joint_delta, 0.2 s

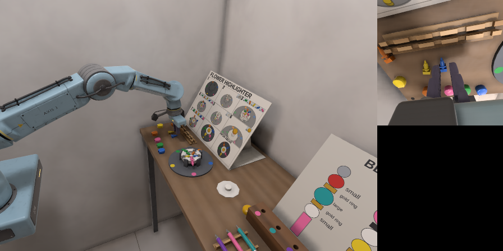R joints -12 66 6 50 -27 70 -4, 750 168 40, 8 0 -100, 5 -100 1, 16. Torso joints 501. Base. Camera 403 -667 596, 38 77 -51, 90 -43 3

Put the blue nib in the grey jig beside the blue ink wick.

R495507494491506501531500
